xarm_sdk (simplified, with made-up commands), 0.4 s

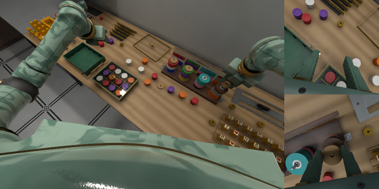R 445 -343 128, 15 -12 -98, -64 -77 0, 35. L 574 273 182, 57 -1 -82, 0 -100 1, 47. Base. Camera 121 9 568, 43 6 -90, 14 -99 0
right.set_servo_cartesian([444.6, -342.8, 128.1, -179.9, -11.3, -39.7])
right.set_gripper_position(274)
left.set_servo_cartesian([574.2, 273.4, 181.5, 179.4, -35.1, 0.1])
left.set_gripper_position(363)
base.move(0.0, 0.0, 0.0)

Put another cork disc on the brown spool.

right.set_servo_cartesian([443.5, -342.7, 110.4, -179.9, -11.3, -39.7])
right.set_gripper_position(257)
base.move(0.1, 0.0, 0.0)
